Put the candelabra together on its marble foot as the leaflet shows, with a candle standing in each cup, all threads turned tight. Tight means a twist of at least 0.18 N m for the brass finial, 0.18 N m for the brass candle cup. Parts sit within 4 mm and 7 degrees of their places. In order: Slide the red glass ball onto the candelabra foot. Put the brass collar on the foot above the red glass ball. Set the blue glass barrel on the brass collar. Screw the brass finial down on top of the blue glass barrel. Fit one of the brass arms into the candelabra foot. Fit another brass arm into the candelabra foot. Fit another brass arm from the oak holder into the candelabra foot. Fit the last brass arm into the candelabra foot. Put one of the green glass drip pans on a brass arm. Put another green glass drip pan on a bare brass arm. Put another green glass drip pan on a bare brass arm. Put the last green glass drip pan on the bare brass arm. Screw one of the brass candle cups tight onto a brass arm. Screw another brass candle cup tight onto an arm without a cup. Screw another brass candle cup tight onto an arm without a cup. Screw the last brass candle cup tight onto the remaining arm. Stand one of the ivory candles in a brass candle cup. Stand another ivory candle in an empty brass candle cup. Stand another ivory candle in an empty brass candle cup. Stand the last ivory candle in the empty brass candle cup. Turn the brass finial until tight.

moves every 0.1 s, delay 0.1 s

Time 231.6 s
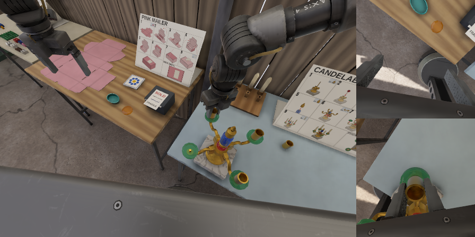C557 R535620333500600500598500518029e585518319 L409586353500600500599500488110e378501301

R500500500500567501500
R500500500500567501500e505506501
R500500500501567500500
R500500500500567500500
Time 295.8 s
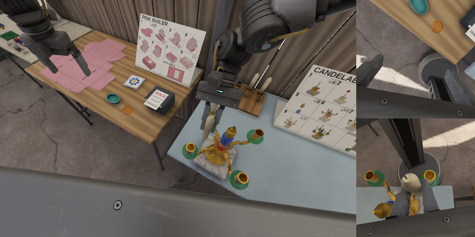C557 R522596302478576439406500533020e588506312 L409586353500600500599500488110e378501301

hold
hold
hold
R489502494
R480504489
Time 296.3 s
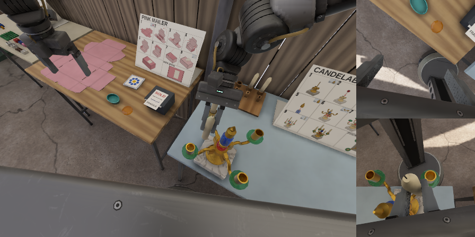C557 R522596302479576439406500533020e587506312 L409586353500600500599500488110e378501302

R473507484
R474509485
R480511489
R489511494
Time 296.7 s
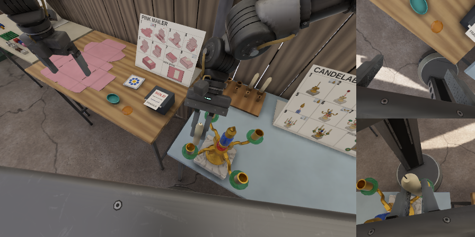C557 R512599296479576439405500533020e581510316 L409586353500600500599500488110e378501302

R496510498
R499510499
R500506500
hold
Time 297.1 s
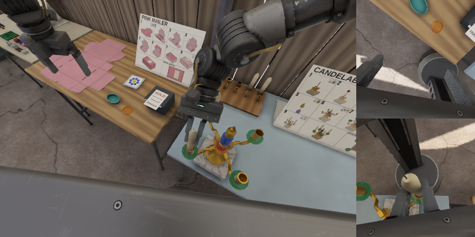C557 R510603296479576439406500533020e579513317 L409586353500600500599500488110e377501301

hold
R500505500
R500510500
R500512500
